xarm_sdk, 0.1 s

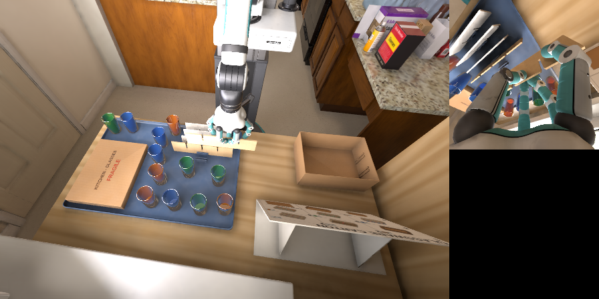R 552 10 984, 0 0 -100, 100 0 0, 4, tips 0 -5 145, 55 -18 147, 7 10 145, -7 10 145, -55 -18 147. Base. Camera 986 47 1552, -56 -6 -83, -14 99 2
arm.set_servo_cartesian([552.4, 9.7, 983.6, -180.0, 0.2, 90.2])
arm.set_gripper_position(20)
arm.move_thumb(0.0, -5.4, 144.8)
arm.move_index(54.6, -17.9, 146.9)
arm.move_middle(6.7, 9.9, 145.5)
arm.move_ring(-6.9, 10.0, 145.4)
arm.move_little(-54.7, -17.9, 146.9)
base.move(0.0, 0.0, 0.0)

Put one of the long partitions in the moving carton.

arm.set_servo_cartesian([550.2, 70.1, 981.9, -179.9, -0.1, 90.2])
arm.set_gripper_position(0)
arm.move_thumb(0.0, 3.9, 138.8)
arm.move_index(54.7, -17.7, 146.6)
arm.move_middle(3.2, 4.4, 142.1)
arm.move_ring(-3.3, 4.7, 142.1)
arm.move_little(-54.7, -17.7, 146.6)
